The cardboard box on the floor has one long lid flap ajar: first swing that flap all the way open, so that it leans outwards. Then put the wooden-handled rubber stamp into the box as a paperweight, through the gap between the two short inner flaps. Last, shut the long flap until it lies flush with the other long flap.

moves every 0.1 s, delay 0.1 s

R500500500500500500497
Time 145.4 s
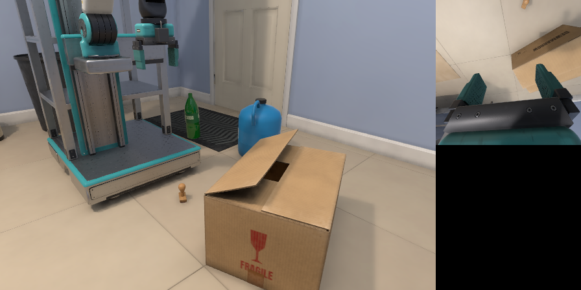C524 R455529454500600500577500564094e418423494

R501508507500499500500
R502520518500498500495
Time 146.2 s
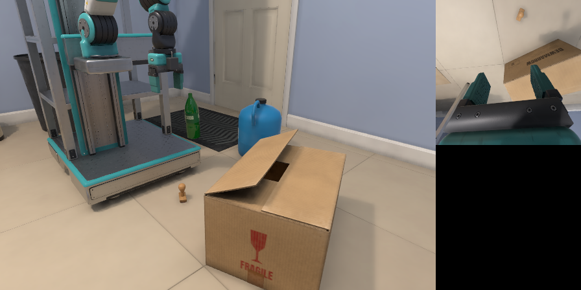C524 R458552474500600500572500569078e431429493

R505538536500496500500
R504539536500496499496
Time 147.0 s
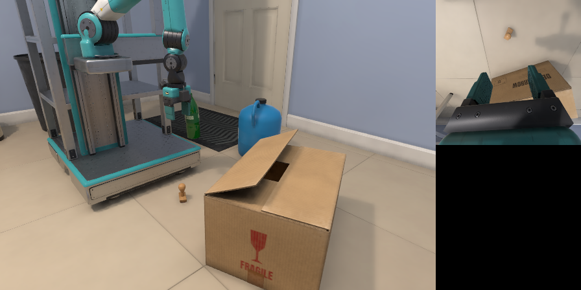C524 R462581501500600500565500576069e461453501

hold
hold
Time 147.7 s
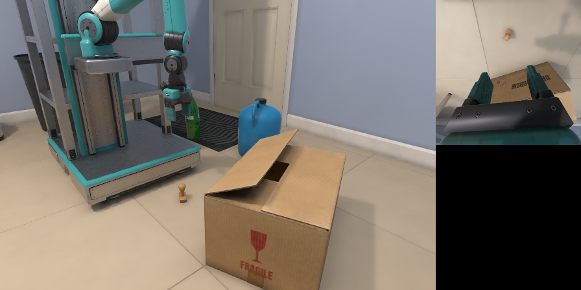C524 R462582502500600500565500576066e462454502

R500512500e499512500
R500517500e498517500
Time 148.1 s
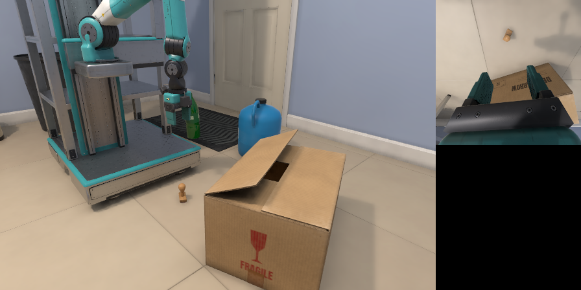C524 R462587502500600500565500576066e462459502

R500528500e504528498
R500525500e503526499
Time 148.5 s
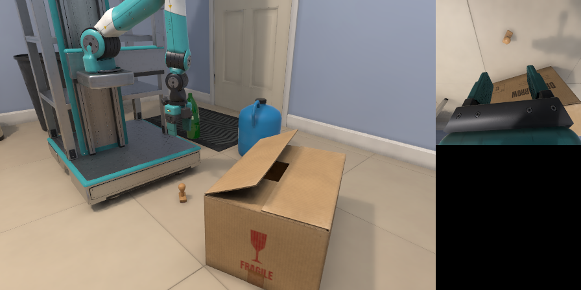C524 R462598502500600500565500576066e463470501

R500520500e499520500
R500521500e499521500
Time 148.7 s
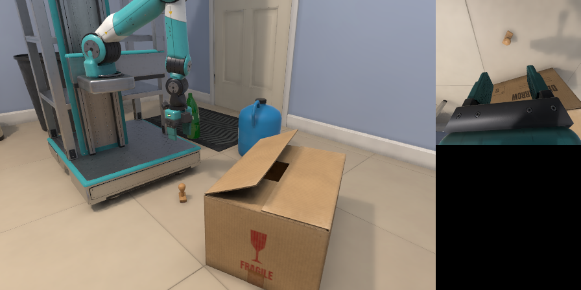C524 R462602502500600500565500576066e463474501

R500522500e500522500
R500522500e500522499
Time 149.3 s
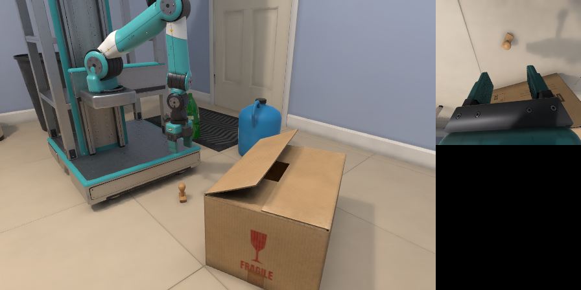C524 R462616502500600500565500576066e463488502

R500522500e500522499
R500521500e499521500
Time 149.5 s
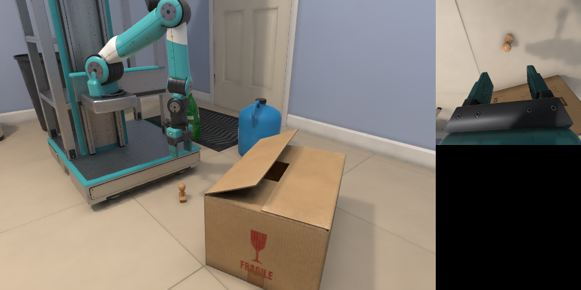C524 R462621502500600500565500576066e463492501

R500523500e500523500
R500521500e500521500
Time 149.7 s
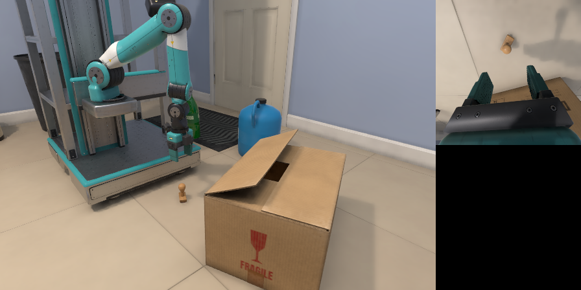C524 R462625502500600500565500576066e463497501

R500520500e500520500
R500519500e499519500
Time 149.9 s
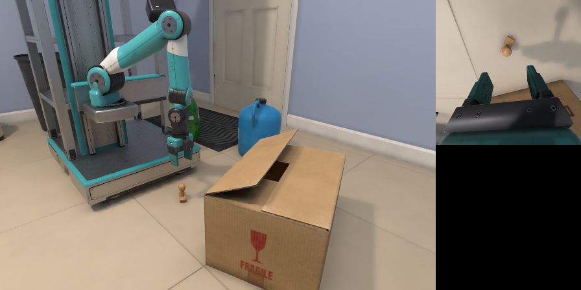C524 R462630502500600500565500576066e463502501

R500520500e499520500
R500523500e500523499
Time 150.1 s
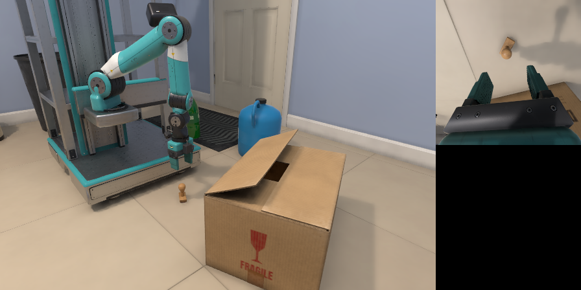C524 R462634502500600500565500576066e463506502

R500521500e500521500
R500518500e498518500
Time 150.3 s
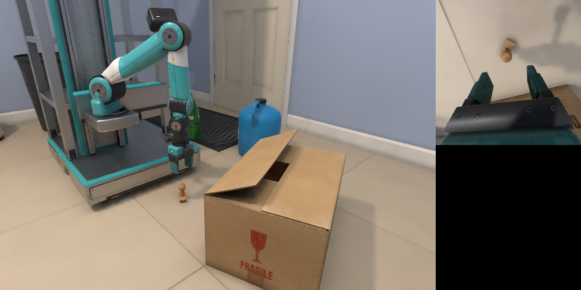C524 R462639502500600500565500576066e463511501

R500513500e496513501
R500508500e497508500
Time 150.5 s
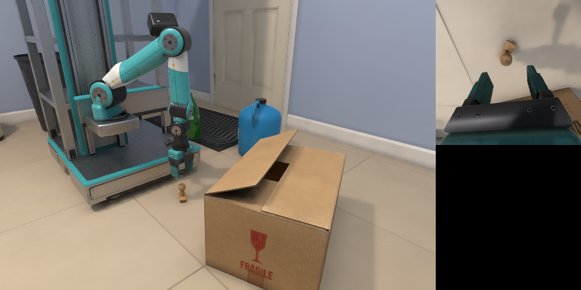C524 R462643502500600500565500576066e463515502

hold
hold
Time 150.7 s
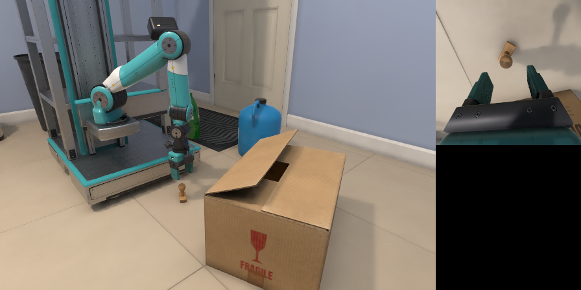C524 R462645502500600500565500576066e462517502

hold
hold
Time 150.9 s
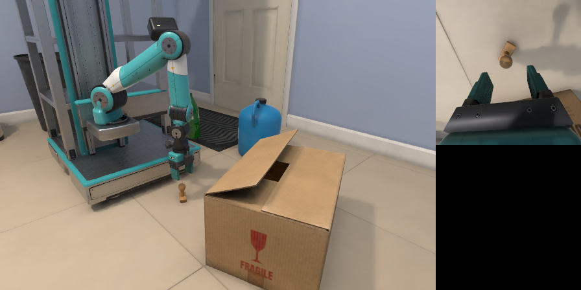C524 R462645502500600500565500576066e462517502

hold
R498513499
R496525498500500500496
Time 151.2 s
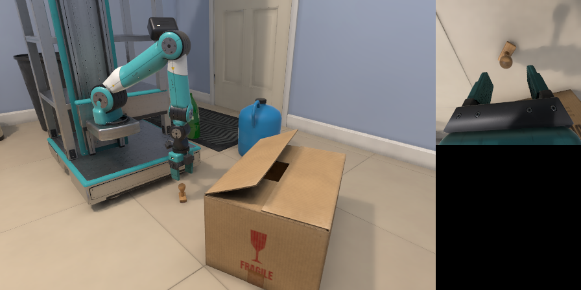C524 R462645502500600500565500576066e462517502

R496530498
R498527499500500500496
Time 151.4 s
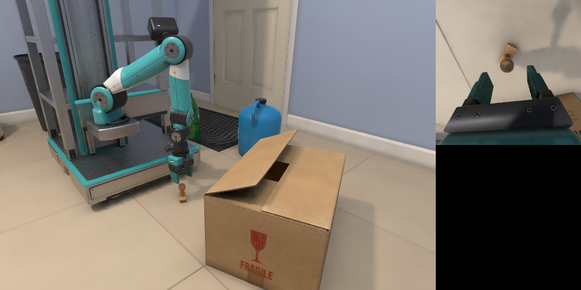C524 R461650501500600500565500576063e465522500

R500521499
R500514500
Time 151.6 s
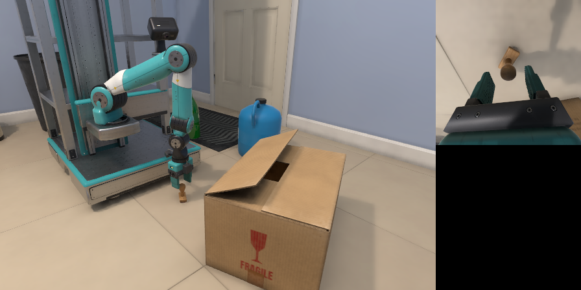C524 R461656501500600500565500576059e468528499

R500507500
hold
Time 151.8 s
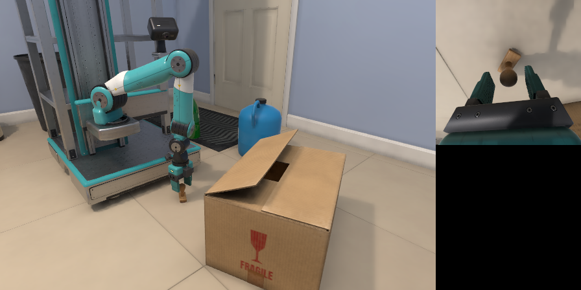C524 R461659501499600500565500576059e469532498

hold
R500500500500500500460
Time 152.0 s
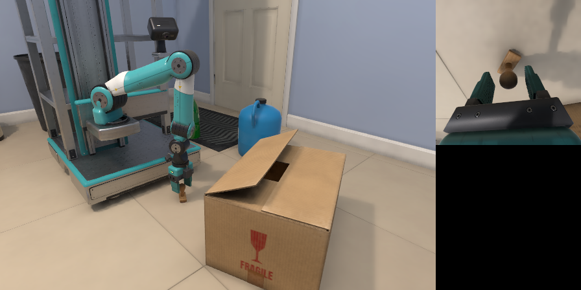C524 R461660501500600500565500576059e470532498

R500501500500500500460
R500501500500500500460
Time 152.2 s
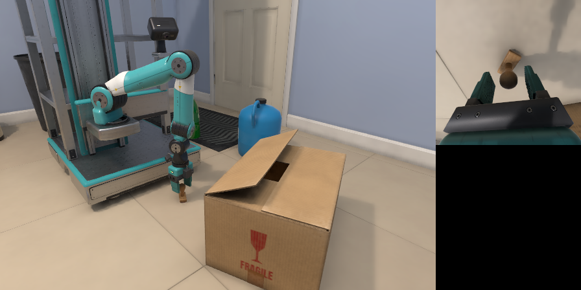C524 R461660501500600500565500576048e470532498

R500500500500500500470
hold
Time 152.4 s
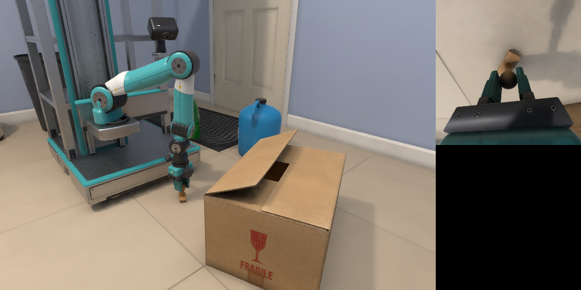C524 R461660501500600500565500576030e470532498

hold
R501483499
R503467498500501499500
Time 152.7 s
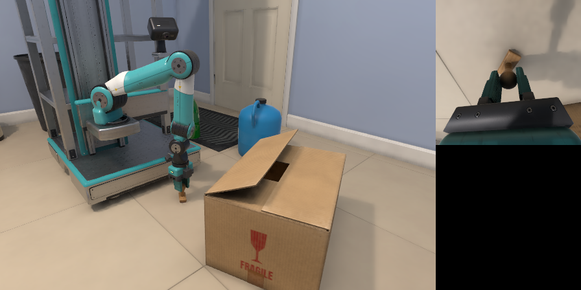C524 R461659501499600500565500576030e470532498

R507461496501507498500
R510462494502513497500
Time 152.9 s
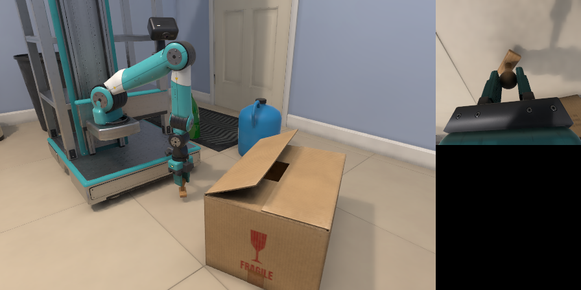C524 R462651500501600500566500575030e466525499

R514461492503516496500
R516459491503517496500
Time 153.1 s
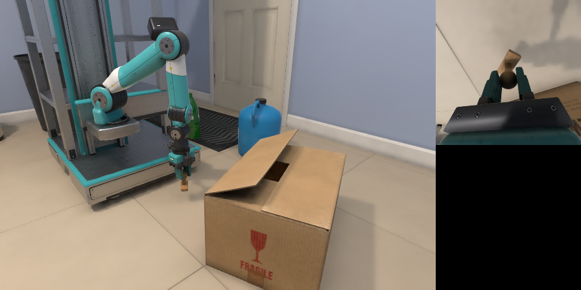C524 R464642499503600501574497567030e461517499

R517457490503518496500
R517458490503519496500
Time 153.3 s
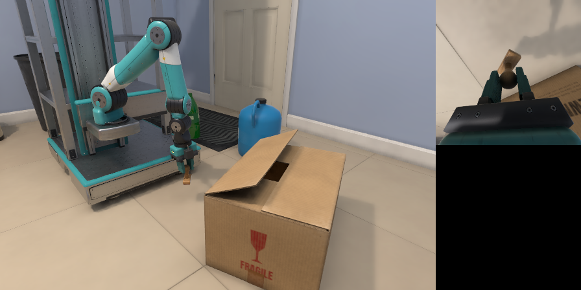C524 R468633496507600503582493557030e454508498

R518459489503519495500
R519459489503518495500
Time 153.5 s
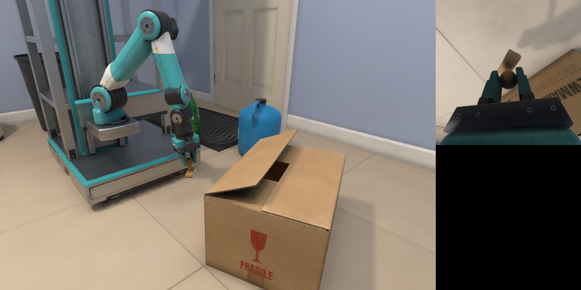C524 R471624494510599504589489544030e447501499

R520459487503518496500
R522460486503518496500
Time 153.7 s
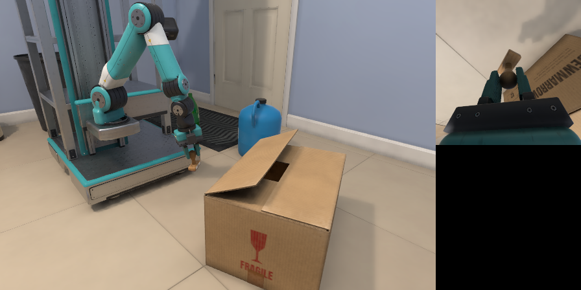C524 R475615492515599504594485532030e441496500

R524462485503518495500
R526464483503518495500
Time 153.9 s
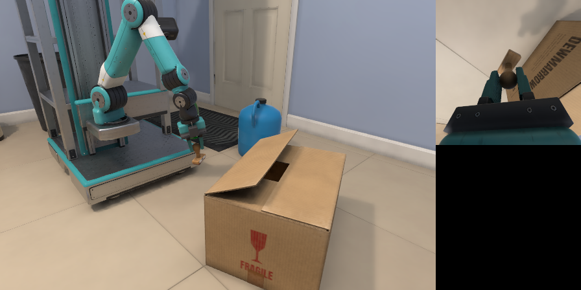C524 R480607489518598504596481519030e435492501

R527466482502519495500
R529468481502519496500
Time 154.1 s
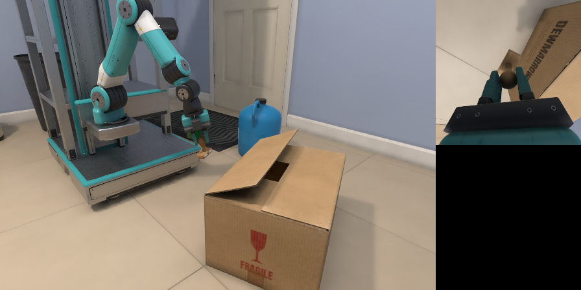C524 R486599485522597504597478505030e431490502

R531470480503518496500
R532472478503518495500
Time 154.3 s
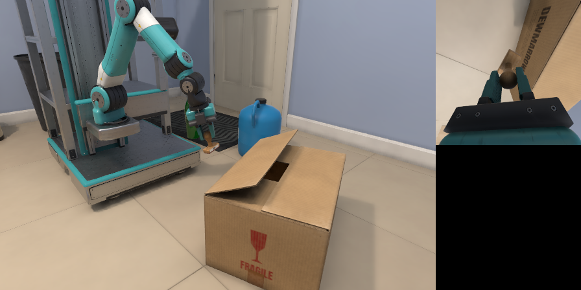C524 R492593480525597502596475491030e430489502

R533475477503518495500
R534477476503518495500
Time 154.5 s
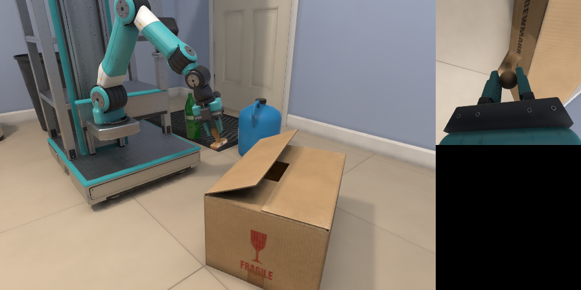C524 R498587476529596500593472478030e430489501

R535480476502518495500
R536482476502518495500
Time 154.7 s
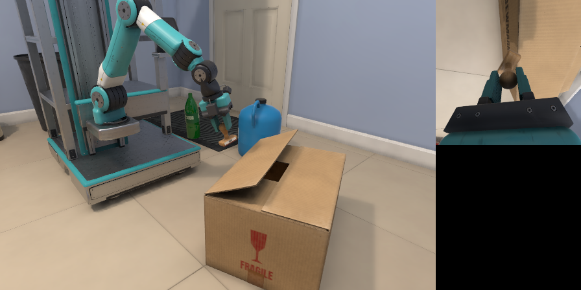C524 R506582470532595498588469465030e432490500

R536484475503518495500
R537486473503519495500
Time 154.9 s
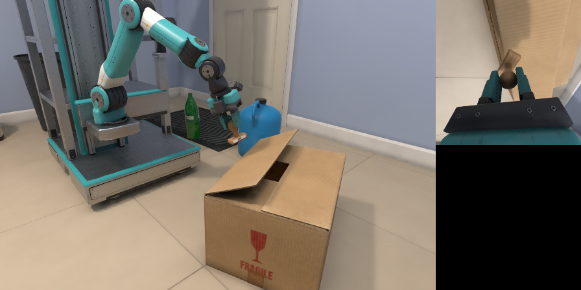C524 R513578465535594495582467453030e434492498

R538487473502519495500
R537487474502518495500
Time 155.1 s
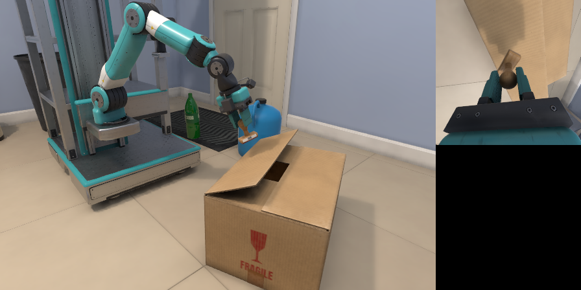C524 R521575459537593492573466441030e438496495

R537488474502518495500
R537491473502518495500
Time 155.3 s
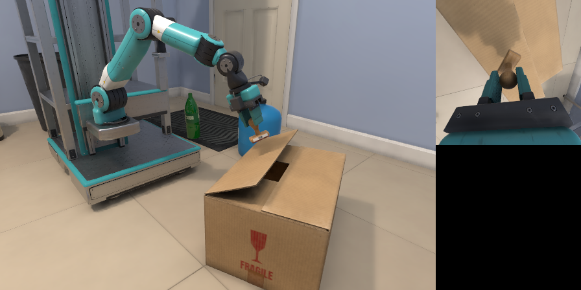C524 R529573453539591489563465431030e443500493

R538495473503518495500
R538498472503518495500
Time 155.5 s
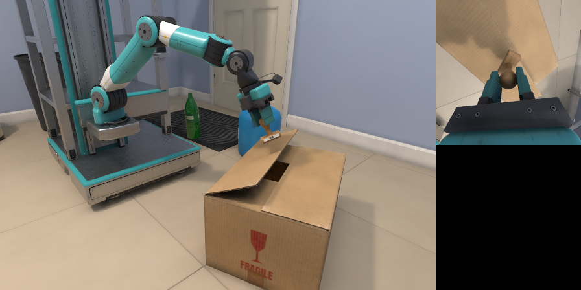C524 R537571447540590485552464422030e448506490

R532502475502516496500
R527504479501513497500
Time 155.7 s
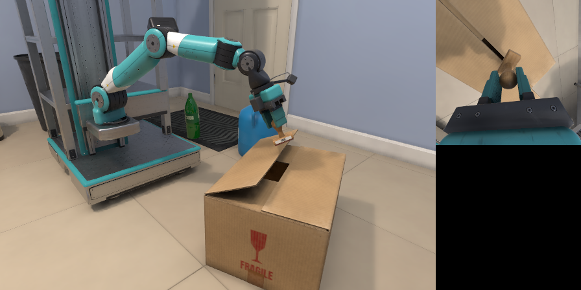C524 R545571441541589482540465415030e454514487

R519504485501509497500
R512503491500506498500
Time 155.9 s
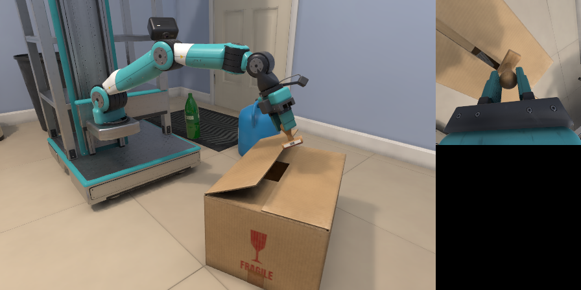C524 R550572437541589479532465412030e459523485

R507501494500504499500
R505501497500502499500
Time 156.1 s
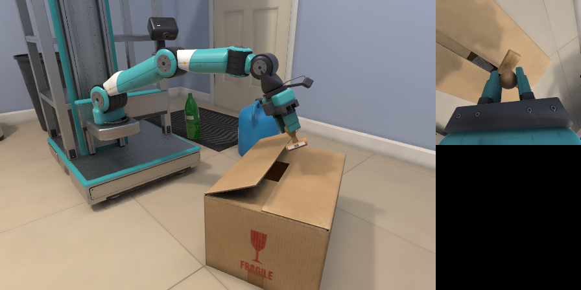C524 R552572435541589478528465411030e462529483

hold
hold
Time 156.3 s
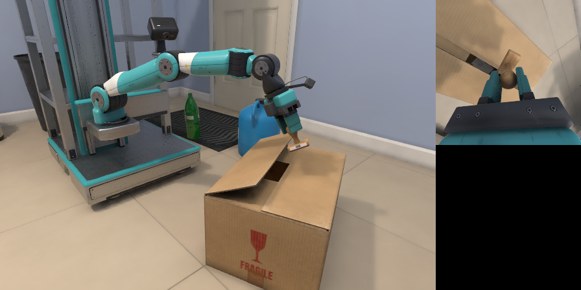C524 R552573435541588478527465410030e463532483

hold
R500513499
R499526499
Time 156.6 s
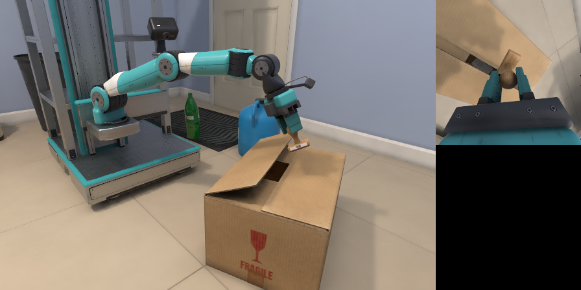C524 R552572435541588478527465410030e463532483

R498530499
R498524501
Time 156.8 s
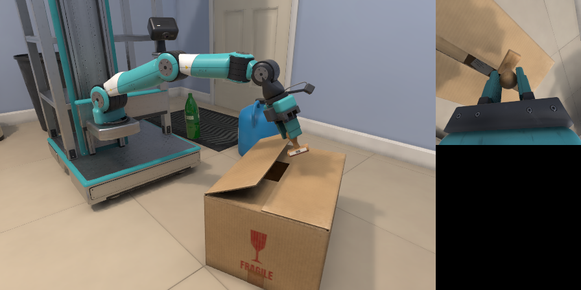C524 R552578434541588478527465410030e463532483

R494519503500501500500
R490511505
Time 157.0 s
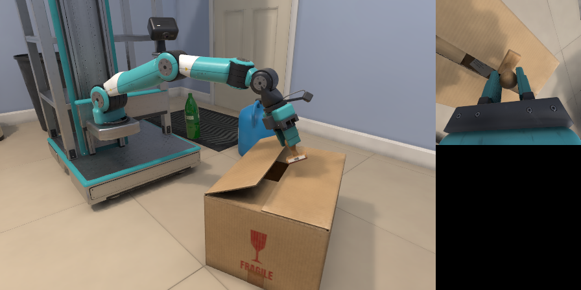C524 R552584434541588478527465410030e463531483

R489501506
R489495506
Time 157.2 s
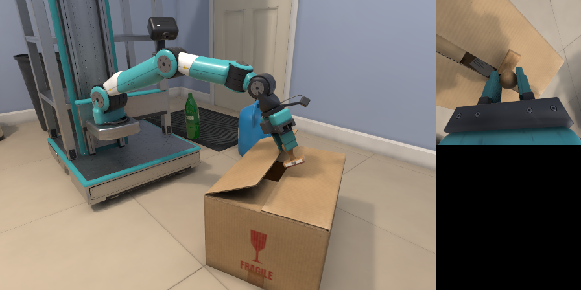C524 R550586435541588477526464410030e462528484

R490489505
R492486504
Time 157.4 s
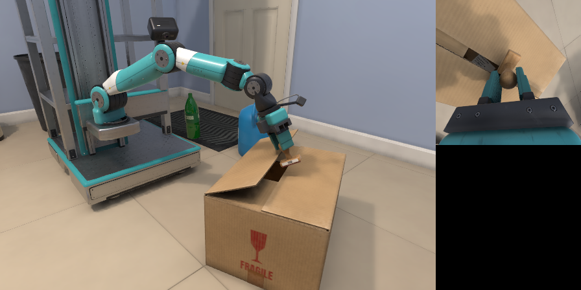C524 R548585437541588477526464410030e460524485

R492484504
R490482505
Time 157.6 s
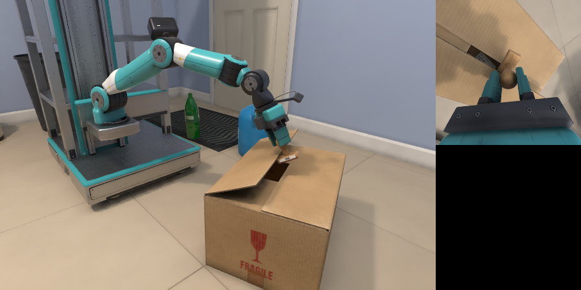C524 R546583438541588477526464410030e458521485

R487480507
R482476509501500501500
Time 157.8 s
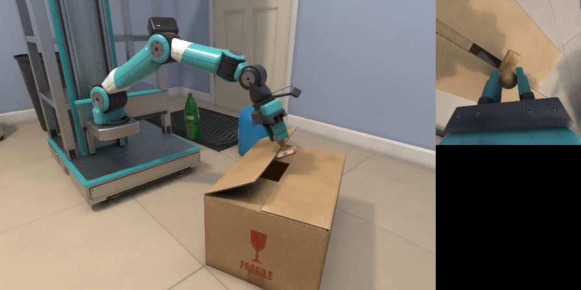C524 R544579439541588477526464410030e456517487

R475472513503500505500
R467470516505500509500
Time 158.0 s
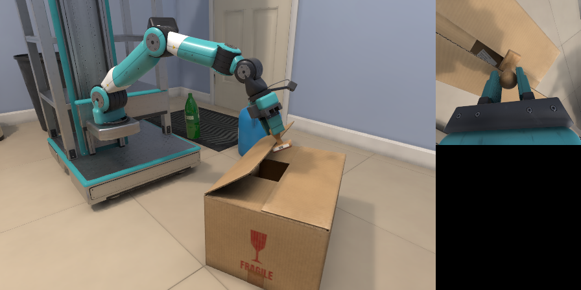C524 R540574441541588477526465410030e453512488

R459475521506500512500
R453482525507500514500
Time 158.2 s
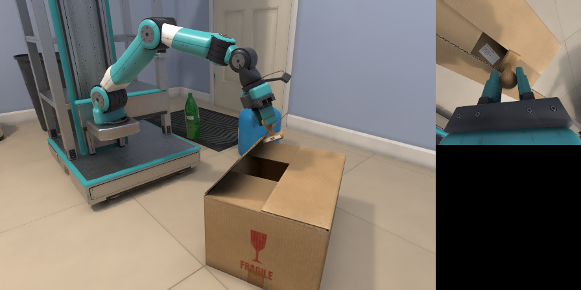C524 R534568444536591480528469409030e449506490

R451494526507500514500
R450504526506500513500
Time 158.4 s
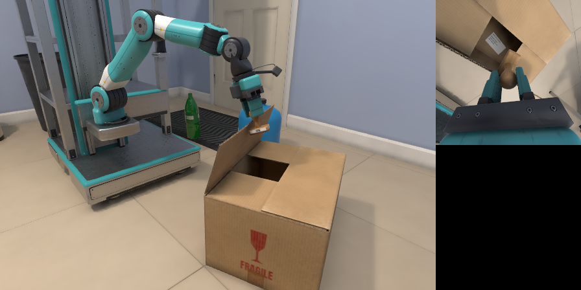C524 R524564450527595485530477408030e443500494

R451515525505500510500
R455522524504500507500
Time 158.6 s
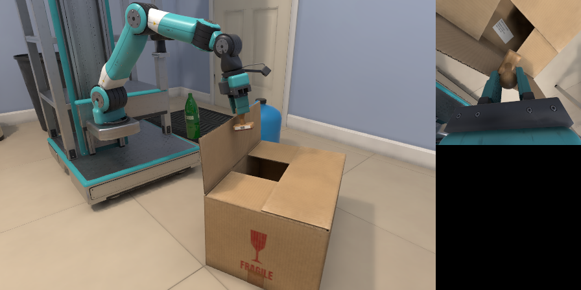C524 R514564455519598489532483407030e438495496

R464525519503500505500
R473523514502500504500
